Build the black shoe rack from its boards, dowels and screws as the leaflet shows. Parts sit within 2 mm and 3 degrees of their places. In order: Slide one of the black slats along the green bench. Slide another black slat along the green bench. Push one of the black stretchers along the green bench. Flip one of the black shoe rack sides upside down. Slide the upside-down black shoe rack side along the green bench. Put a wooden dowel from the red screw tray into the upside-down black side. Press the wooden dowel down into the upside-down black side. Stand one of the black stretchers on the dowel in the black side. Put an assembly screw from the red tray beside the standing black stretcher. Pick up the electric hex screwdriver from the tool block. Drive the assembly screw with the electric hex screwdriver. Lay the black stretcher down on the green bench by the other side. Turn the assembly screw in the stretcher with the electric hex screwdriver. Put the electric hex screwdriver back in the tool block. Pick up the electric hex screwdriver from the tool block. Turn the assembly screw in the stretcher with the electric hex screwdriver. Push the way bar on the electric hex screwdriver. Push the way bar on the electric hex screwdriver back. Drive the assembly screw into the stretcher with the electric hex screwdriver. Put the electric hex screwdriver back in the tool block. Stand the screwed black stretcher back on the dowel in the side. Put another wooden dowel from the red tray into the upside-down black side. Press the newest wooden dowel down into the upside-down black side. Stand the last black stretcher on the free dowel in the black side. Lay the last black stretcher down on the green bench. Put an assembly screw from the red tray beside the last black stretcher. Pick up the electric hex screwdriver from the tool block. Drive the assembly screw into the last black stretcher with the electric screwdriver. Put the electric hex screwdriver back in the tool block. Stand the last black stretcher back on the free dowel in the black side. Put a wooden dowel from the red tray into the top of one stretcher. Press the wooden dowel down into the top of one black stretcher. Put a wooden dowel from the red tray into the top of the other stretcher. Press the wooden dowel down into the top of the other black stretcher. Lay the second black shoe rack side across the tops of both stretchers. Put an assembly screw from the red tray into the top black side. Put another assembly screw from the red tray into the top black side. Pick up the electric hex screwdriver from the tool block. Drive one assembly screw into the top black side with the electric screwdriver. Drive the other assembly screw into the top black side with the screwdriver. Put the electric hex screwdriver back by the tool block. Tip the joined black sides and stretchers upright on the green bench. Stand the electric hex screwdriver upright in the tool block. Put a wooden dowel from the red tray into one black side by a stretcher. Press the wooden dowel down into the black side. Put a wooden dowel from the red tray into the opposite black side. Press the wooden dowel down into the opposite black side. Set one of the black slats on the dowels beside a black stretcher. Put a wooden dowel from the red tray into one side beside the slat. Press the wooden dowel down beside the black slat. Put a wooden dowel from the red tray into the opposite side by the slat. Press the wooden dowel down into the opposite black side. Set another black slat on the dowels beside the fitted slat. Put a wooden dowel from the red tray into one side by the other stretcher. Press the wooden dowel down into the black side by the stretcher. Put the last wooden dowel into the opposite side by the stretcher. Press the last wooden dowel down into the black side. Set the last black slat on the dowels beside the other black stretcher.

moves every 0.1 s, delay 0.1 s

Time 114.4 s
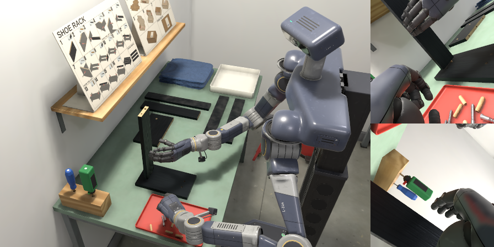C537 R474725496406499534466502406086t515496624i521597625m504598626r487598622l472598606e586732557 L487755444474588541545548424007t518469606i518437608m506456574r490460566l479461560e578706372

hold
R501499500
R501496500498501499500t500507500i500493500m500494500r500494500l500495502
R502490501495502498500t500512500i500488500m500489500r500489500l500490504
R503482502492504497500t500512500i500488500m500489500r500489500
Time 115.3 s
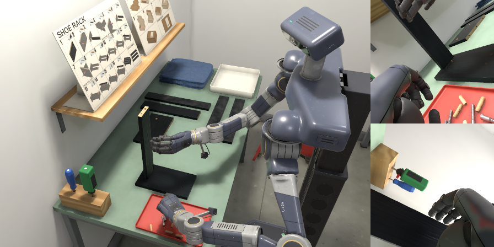C537 R475715497410513541458489410052t515513625i521579626m504581626r488582622l472582610e580730558 L487755444474588541545548424007t518469606i518437608m506456574r490460566l479461560e578706372

R504466503485508493500t500503500i500497500m500496500r500496500l500497500
R504466503484508493500t500503500e473485494
R504465504484508493500t501513497i500492499m500494499
R504465504485508493500t500499500i501500500m500499500
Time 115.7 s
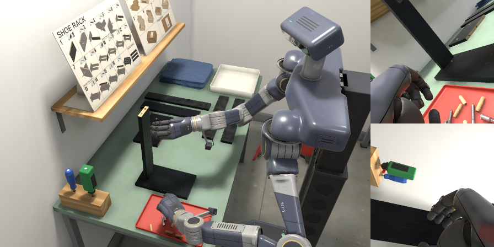C537 R476701498418533546445475420039t515520624i521574625m504576626r488575622l472577609e569725555 L487755444474588541545548424007t518469606i518437608m506456574r490460566l479461560e578706372

R503466503485508493500i500502500
R503466503484508493500
R504466504484508493500i500502500
R504466504485508493500
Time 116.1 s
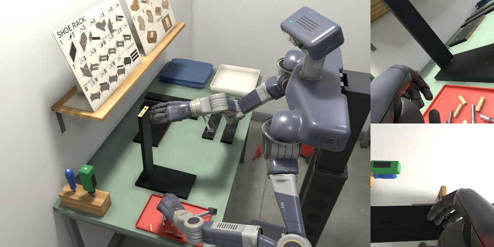C537 R478687500428553545433464435038t515521624i521574625m504574625r488575622l472577609e557716549 L487755444474588541545548424007t518469606i518437608m506456574r490460566l479461560e578706372

R503466505485508493500
R503468504485508494500
R502473503485508494500
R500479503485508493500
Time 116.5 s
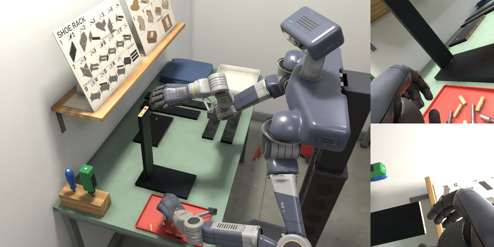C537 R479674501439570538422458453040t515520624i521574625m504574625r488575622l472577609e547706542 L487755444474588541545548424007t518469606i518437608m506456574r490460566l479461560e578706372

R498487502484508493500
R496494500484508493500
R495498500485507493500
R494499500485507493500
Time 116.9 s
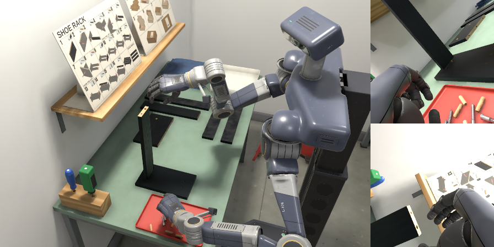C537 R478668501452584526413459473040t515520624i521574625m504574625r488575622l472577609e543699536 L487755444474588541545548424007t518469606i518437608m506456574r490460566l479461560e578706372

R495501500485508493500
R495500500485508493500
R495500500485508493500
R494501500484508493500
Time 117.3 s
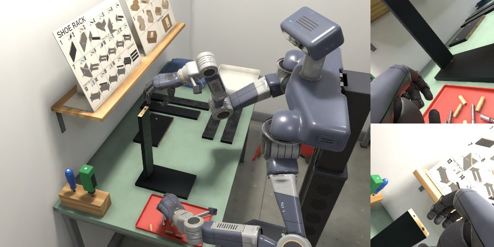C537 R476669500464593510407465492040t515520624i521574625m504574625r488575622l472577609e541696531 L487755444474588541545548424007t518469606i518437608m506456574r490460566l479461560e578706372

R494501500484508494500
R495501500485508494500
R495502500485508493500
R495502500485508493500
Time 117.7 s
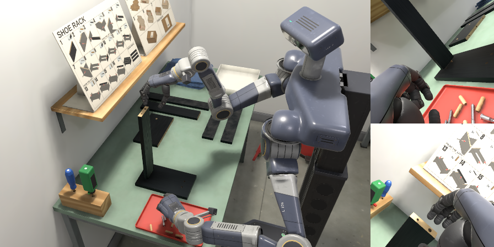C537 R473670499475596491404476511040t515520624i521574625m504574625r488575622l472577609e540694527 L487755444474588541545548424007t518469606i518437608m506456574r490460566l479461560e578706372

R495501501485508493500
R495501501485507493500
R496502500487506494500
R497501500489505496500
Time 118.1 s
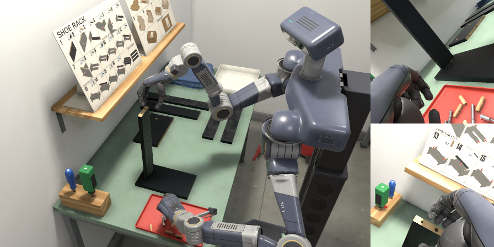C537 R470671498483594471404491527040t515520624i521574625m504574625r488575622l472577609e540692525 L487755444474588541545548424007t518469606i518437608m506456574r490460566l479461560e578706372

R499500500492504497500
R500500501495503498500
hold
hold
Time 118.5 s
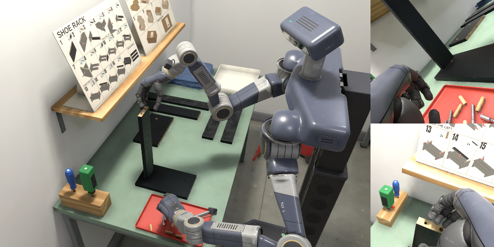C537 R469671497486591460406500533040t515520624i521574625m504574625r488575622l472577609e540691523 L487755444474588541545548424007t518469606i518437608m506456574r490460566l479461560e578706372

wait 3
R502500501
hold
hold
R502502501
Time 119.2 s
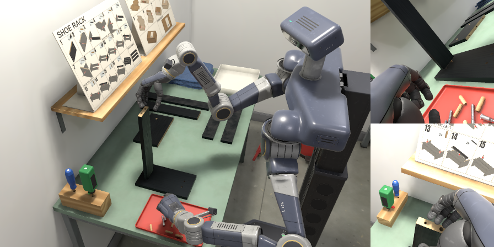C537 R469671497486591460406500533040t515520624i521574625m504574625r488575622l472577609e540691523 L487755444474588541545548424007t518469606i518437608m506456574r490460566l479461560e578706372

R503506501
R503508500
R502509500
R501510501
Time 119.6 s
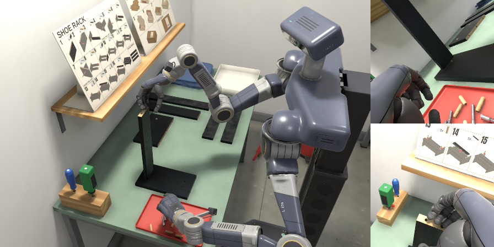C537 R469674497486591460406500533040t515520624i521574625m504574625r488575622l472577609e541693523 L487755444474588541545548424007t518469606i518437608m506456574r490460566l479461560e578706372

R502510501501500500500
R502514501r499501500
R501517501
R500520501m499500500r498502501e505512505
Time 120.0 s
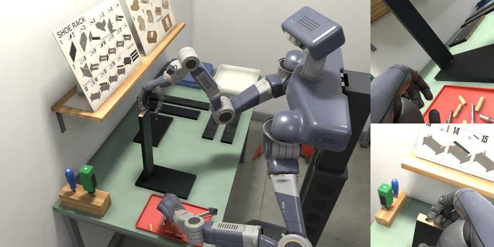C537 R470676497484591461406497533040t515520624i521574625m505574625r489573620l472577609e542696524 L487755444474588541545548424007t518469606i518437608m506456574r490460566l479461560e578706372

R500523501r498503502
R501524501m499501501
R501524500m499501502r497504503
Rm498501502r497505503
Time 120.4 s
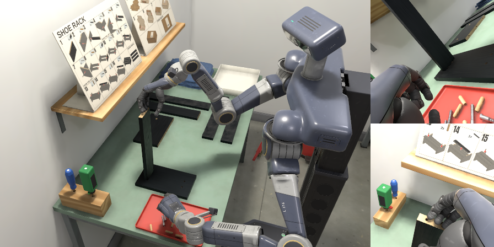C537 R469678497481591462406495533040t515519624i521574625m505574624r489573620l472577609e543698525 L487755444474588541545548424007t518469606i518437608m506456574r490460566l479461560e577706372

hold
R500522501m498501502r496506503
Rm498501503
Rr496506504
hold
R500521501r496506503
R500516501r496507503
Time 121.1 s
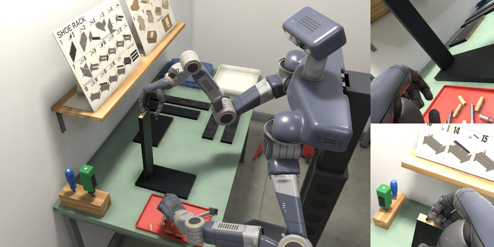C537 R470677497481591463406494533040t515519624i521574625m504575625r488574622l472577609e543699525 L487755444474588541545548425007t518469606i518437608m506456574r490460566l479461560e577706372

R499509501m499500502
R499499502497500494500
R499492503497499496500r497506501
R492491505498493498500
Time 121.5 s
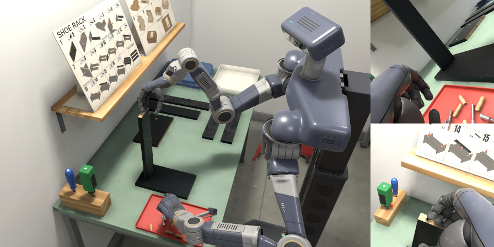C537 R469676497485591462406498533040t515519624i521574625m503575627r485577624l472577609e542696525 L487755444475588541545548425007t518469606i518437608m506456574r490460566l479461560e577706372

R487493507499488499500m501499498r499503499
R488501506499489500500r502497498
R492511504499492500500r503495498
R496521501
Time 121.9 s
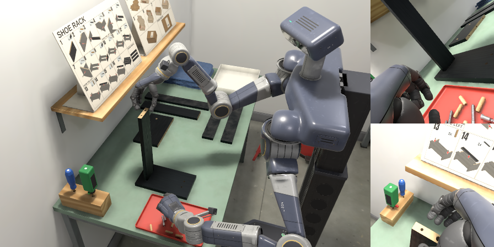C537 R464676499492591459402500519040t515519624i521574625m504574625r485578622l472577609e539691527 L487755444474588541545548424007t518469606i518437608m506456574r490460566l479461560e578706372

R500527500r502497500
R502528501
R502524501r500499500
R501518501
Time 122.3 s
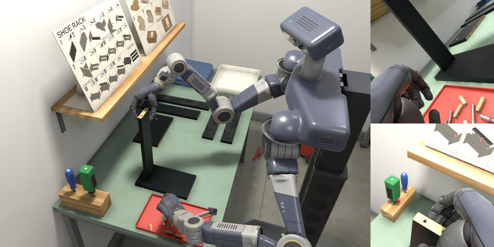C537 R463687499493591458401500517040t515519624i521574625m504574625r488575622l472577609e543699528 L487755444474588541545548424007t518469606i518437608m506456574r490460566l479461560e578706372

R502512501
R502506501
hold
hold
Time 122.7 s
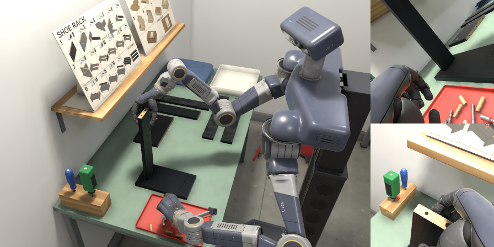C537 R463692499493591458401500517040t515519624i521574625m504574625r487575622l472577609e545703528 L487755444474588541545548424007t518469606i518437608m506456574r490460566l479461560e578706372

Rt500504500i500496500m500496500r500495500l500496500
Rm500495500l500495500
Rt500504500i500496500m500495500r500495500l500495500
Rt500504500i500496500m500495500r500494500l500495500
Rt500504500i500496500m500495500r500495500l500495500
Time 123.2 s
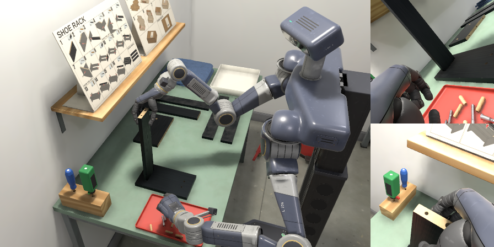C537 R463692499493591458401500517031t515523624i521570625m504569625r487569622l472572609e545703528 L487755444474588541545548424007t518469606i518437608m506456574r490460566l479461560e578706372

Ri500496500m500495500r500494500l500495500
Rt500504500i500496500m500495500r500494500l500495500
Rt499504500i500496500m500495500r500494500l500495500
Rt499504500i500496500m500495500r500494500l500495500
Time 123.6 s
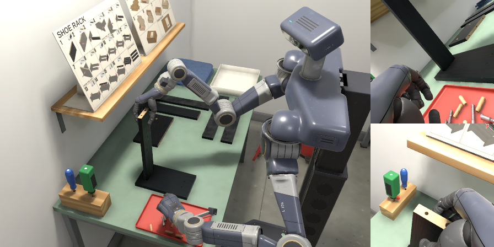C537 R463692499493591458401500517021t516528624i521565625m504563625r487562622l472565609e545703528 L487755444474588541545548424007t518469606i518437608m506456574r490460566l479461560e578706372

Rt500504500i500495500m500495500r500494500l501495500
Rt500504500i500501500m500500499r500494500l501495500
Rt500504500i500501500r500494500l500495500
Rt500502499i500498499m500498499r500498499
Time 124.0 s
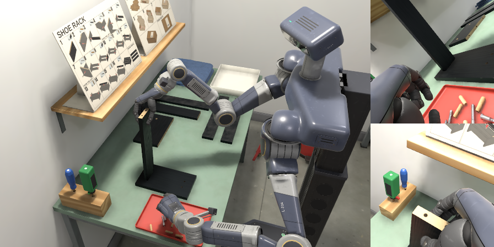C537 R463692500493591458401500517015t515532624i521563625m504560625r487556623l473559609e545703528 L487755444474588541545548424007t518469606i518437608m506456574r490460566l479461560e578706372

Rt501507498i500494499m500496500
Rt501512496i500492498m500495499
Rt501514496i499493498m500495499r501497499
Ri499493498
hold
Rm501495498r501496499
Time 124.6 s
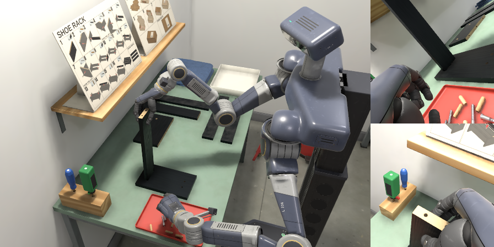C537 R463692500493591458401500517011t515533624i521561625m504558625r488555622l472556609e545703528 L487755444474588541545548424007t518469606i518437608m506456574r490460566l479461560e578706372

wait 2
Rt503526489i500487495m500492496r500496498
Rt505541478i499478491m501487494r500495498
Rt507547470i499474487m501485492r501494497
Ri499473487m501484492r501491496l500499500
R502502501
R502504500
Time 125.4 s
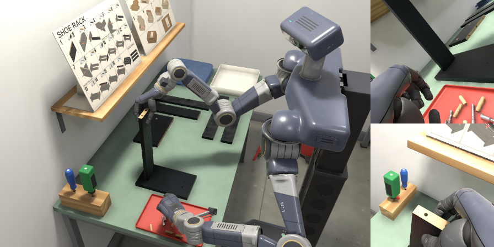C537 R463692499493591459401500517009t516535624i520560625m504558625r487555622l472556609e545703528 L487755444474588541545548424007t518469606i518437608m506456574r490460566l479461560e578706372

R502506500
R501509500
R501511501
R501514501
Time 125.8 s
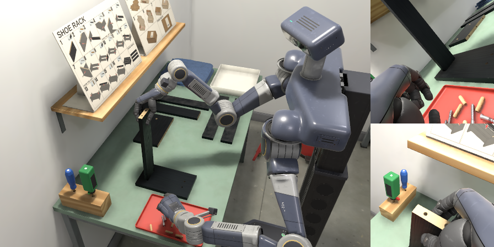C537 R463692499492590458401498517009t517535623i522560625m504558625r487555622l472555609e545704528 L487755444474588541545548424007t518469606i518437608m506456574r490460566l479461560e578706372

R501515500
R501516500
hold
hold
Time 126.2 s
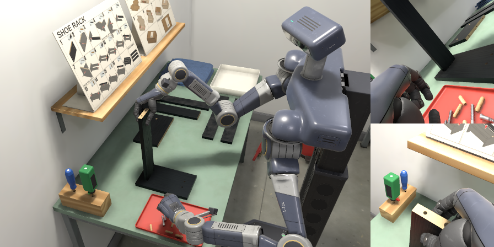C537 R463692499490590458401497517009t518535623i522560625m504558625r487554622l472555609e546704529 L487755444474588541545548424007t518469606i518437608m506456574r490460566l479461560e578706372

hold
R502518500
R502520500
R502523501
R502525501
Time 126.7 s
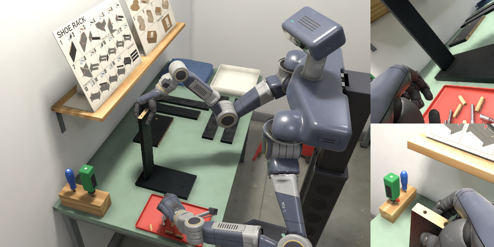C537 R463692499490590458401497517009t518535623i522561625m504558625r487554622l472555609e546705529 L487755444474588541545548424007t518469606i518437608m506456574r490460566l479461560e577706372

R501526500
R501527500
R501528500
R501528500
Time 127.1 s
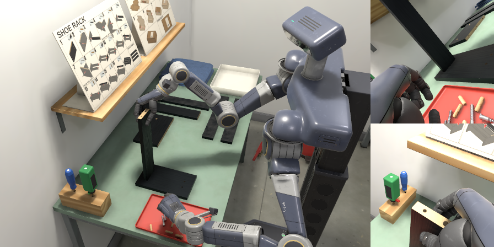C537 R463693500489590457401496517008t520536623i522561625m504558625r487554621l472555609e546705529 L487755444474588541545548424007t518469606i518437608m506456574r490460566l479461560e577706372

hold
hold
R501529500
R501531500
R502532499
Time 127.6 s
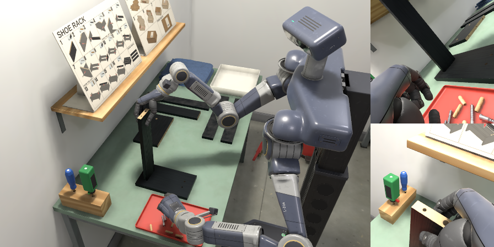C537 R463693500488590457401495517008t521536623i522561625m504558624r487553621l472555609e547706529 L487755444474588541544548424007t518469606i518437608m506456574r490460566l479461560e577706372

R501528499
R502523499
hold
R502524499
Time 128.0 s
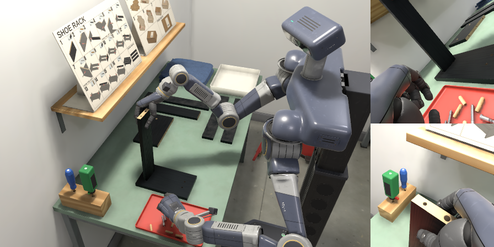C537 R463696500489590457401496517007t525537622i522561625m504557624r487552621l472555609e548708529 L487755444474588541545548424007t518469606i518437608m506456574r490460566l479461560e577706372

hold
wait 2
R502525498
R502526498
R502528499
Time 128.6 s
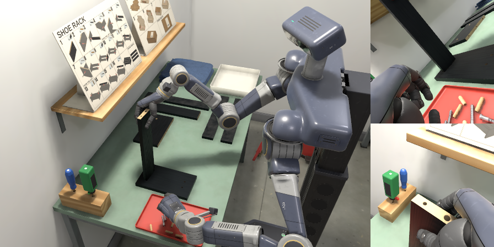C537 R463696500489590457402495517007t525537622i522561625m504557624r487552621l472555609e548708529 L487755444474588541545548424007t518469606i518437608m506456574r490460566l479461560e577706372

R502529499
R501530499t498543472m501486494
R501531499
R502532499
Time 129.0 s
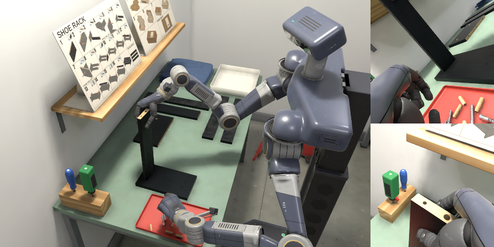C537 R463697500488590457402495517007t526537622i522561625m504557624r487552621l472555609e548708529 L487755444474588541544548424007t518469606i518437608m506456574r490460566l479461560e577706372

R502533498
R501534498
R501534498
R502527498
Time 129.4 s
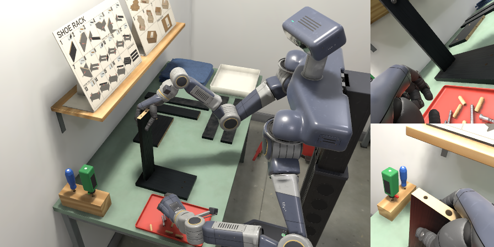C537 R463700500489590457401496517006t529538622i522561625m505557624r487551620l472555609e549710529 L487755444474588541545548424007t518469606i518437608m506456574r490460566l479461560e577706372

R503522498
R503524498
R502525498
R502526499
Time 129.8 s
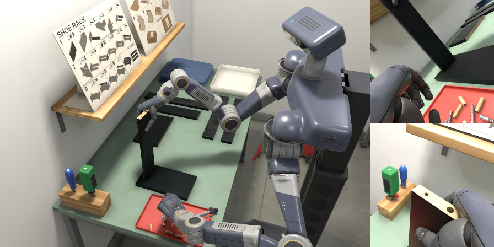C537 R463701500488590458402495517006t529538622i522561625m505557624r487551620l472555609e550710529 L487755444474588541544548424007t518469606i518437608m506456574r490460566l479461560e577706372

R502528499
R502529499
R502530498
R502531498
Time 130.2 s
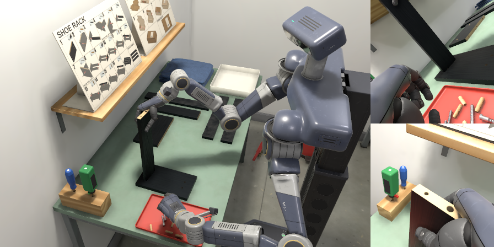C537 R463701500488590457402494517006t529538621i522561625m505557624r487551620l472555609e550711529 L487755444474588541544548424007t518469606i518437608m506456574r490460566l479461560e577706372

R502532499
R498501501500500500500
hold
Rt495542473r501497499
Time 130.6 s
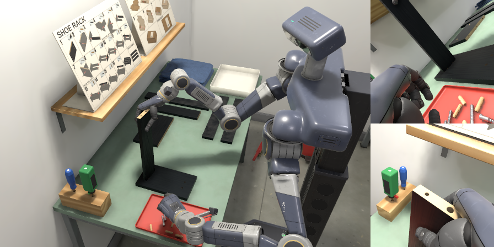C537 R463700500487590457402493516005t529538622i521561625m505556625r487550620l472555609e550711530 L487755444474588541545548425007t518469606i518437608m506456574r490460566l479461560e577706372

hold
R503503500r501499500
hold
hold
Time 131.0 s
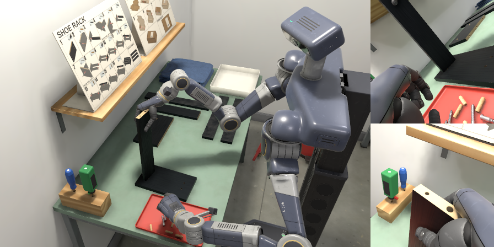C537 R462700500486589457402493516005t529538622i521561625m505556625r488550621l472555609e550711529 L487755444474588541545548424007t518469606i518437608m506456574r490460566l479461560e578706372

R501506501
R501510501500499498500
R501513500500498498500
R501516500
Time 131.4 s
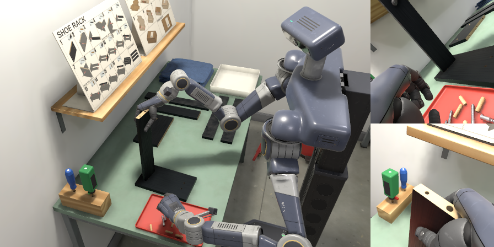C537 R462701500486589457401492515005t530539621i521561625m505556625r488550621l472555609e551711530 L487755444474588541545548424007t518469606i518437608m506456574r490460566l479461560e578706372

R501519501500498497500
R501522501500497496500
R501524500501495496500
R501525500501494496500
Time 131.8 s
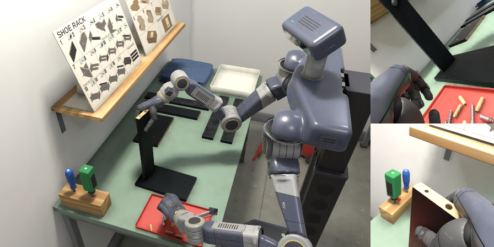C537 R462701500486589456401491512004t531539621i521561625m505556624r488550620l472555609e551712530 L487755444474588541545548424007t518469606i518437608m506456574r490460566l479461560e577706372

R502527500501493495500
R502528500501493494500
R501528499501493494500
R501529499502494494500
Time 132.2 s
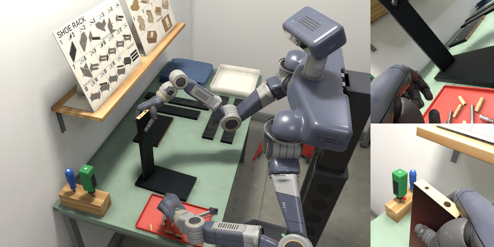C537 R463702500490588454401489502003t534541620i521563625m505556624r488549620l472555609e551712531 L487755444474588541544548424007t518469606i518437608m506456574r490460566l479461560e577706372

hold
R502528498
hold
hold
R501529498502496493500
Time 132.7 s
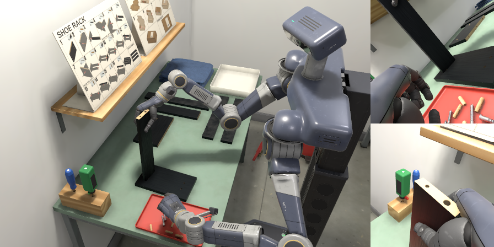C537 R463702500491588454401489499002t535542620i521563625m505556624r488549620l472555609e551712532 L487755444474588541544548424007t518469606i518437608m506456574r490460566l479461560e577706372

R502530498502492493500
R502531498502491493500
R502532497502492493500t489536476i498469486
R503532497502492493500
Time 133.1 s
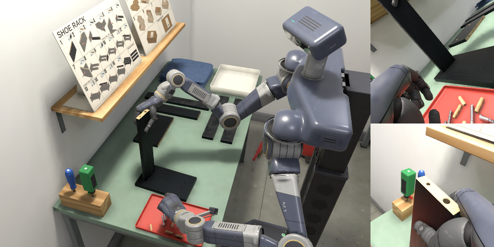C537 R463703501494588454401488490001t537544619i521564626m505556624r488549620l472555609e550711533 L488755444474588541544548424007t518469606i518437608m506456574r490460566l479461560e577706372

R503532496502493492500
R503531496502495492500
R503531496t486534479r500501500
hold
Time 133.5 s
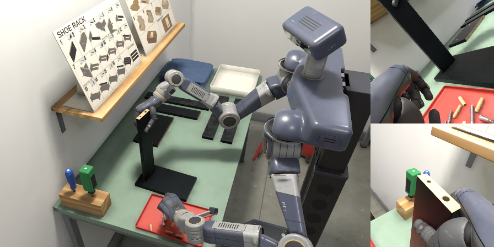C537 R463703501496588453402487484000t538546618i521565626m505555624r488549620l472555609e550710534 L487755444474588541544548424007t518469606i518437608m506456574r490460566l479461560e577706372

hold
R502521497502502494500t486533479r500498499
R502513499501505496500
R501507500500506497500
R501503500500505498500
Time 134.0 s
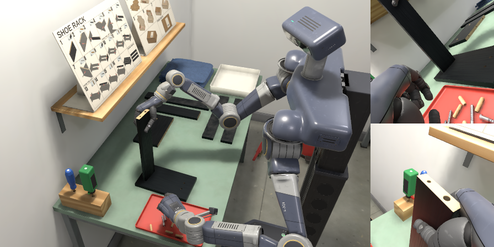C537 R463703501493588453402487488000t538545618i521565626m505555625r488548619l472555609e551712533 L487755444474588541545548424007t518469606i518437608m506456574r490460566l479461560e577706372

R502502500
hold
hold
R501503500
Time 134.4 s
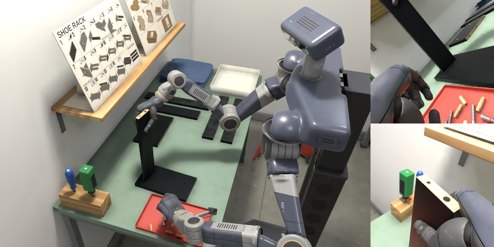C537 R463703501491588453401487493000t537545619i521564626m505555625r488548619l472555609e551713533 L487755444474588541545548424007t518469606i518437608m506456574r490460566l479461560e578706372

R501499501500500500500
hold
Rt488535477r500501500
hold
Rt490531482i499473489m500490495
